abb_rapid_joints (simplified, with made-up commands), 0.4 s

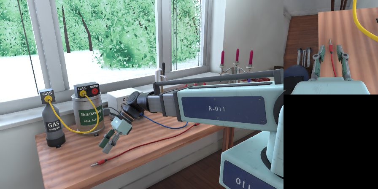R joints 82 78 50 60 48 -74 -92, 290 -558 851, 72 -3 -69, -4 -100 0, 36. Torso joints 639. Base. Camera 502 115 1269, -49 -82 -29, -85 52 -5
MoveAbsJ [82.2,77.8,50.2,59.9,47.6,-74.3,-92.2], v10, fine, tool0;
g_MoveTo 36.3;
Set_torso [638.9];
Set_base [0.0,0.0,0.0];

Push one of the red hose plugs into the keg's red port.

MoveAbsJ [81.6,76.8,51.8,61.5,47.9,-73.2,-92.5], v20, fine, tool0;
